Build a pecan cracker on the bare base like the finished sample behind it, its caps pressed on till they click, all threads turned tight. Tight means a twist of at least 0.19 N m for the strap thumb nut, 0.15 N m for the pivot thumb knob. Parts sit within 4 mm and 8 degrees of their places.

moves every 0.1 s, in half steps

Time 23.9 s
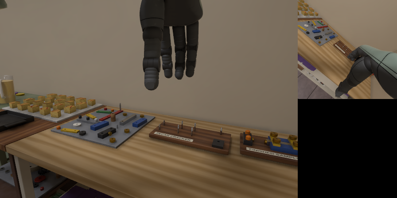C515 R505512328500600500533500594115t519487648i527625649m505626650r484626645e421484311

hold
B496500500
B486500500
B473500500
B462500500
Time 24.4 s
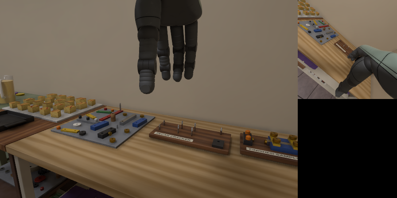C515 R503512321500600499533501594115t519487648i527625649m505626650r484626645e419484305

B453500500
B449500500
B449500500
B454500500
B461500500
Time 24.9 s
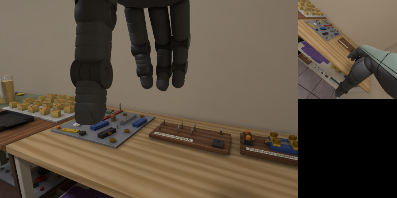C515 R494512294500600500533500594115t519487648i527625649m505626650r484626645e410484280

B472500500
B484500500
B496500499
B501500494
R502502507 B501500487
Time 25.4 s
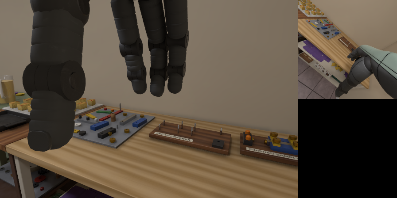C515 R492512288500600500534500594115t519487648i527625649m505626650r484626645e407484272

B500500480
B500500474
R498498493 B500500468
B500500462
R501500501 B500500457
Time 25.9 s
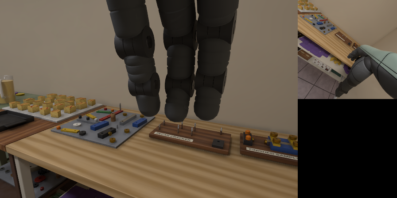C515 R493512266500600500545500589115t519487648i527625649m505626650r484626645e407484262

B500500452
B500500447
B500500443
B500500440
B500500438
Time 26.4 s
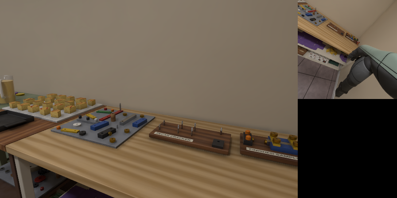C515 R489512231500600500562500579115t519487648i527625649m505626650r484626645e404484242

R499500501 B500500436
B500500434
B500500432
R499498499 B500500432
B500500433
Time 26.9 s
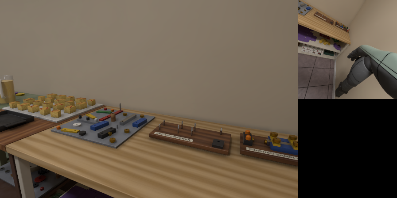C515 R471512182500600500581500558115t519487648i527625649m505626650r484626645e394484219

B500500434
B500500436
B500500438
B500500442
B500500445
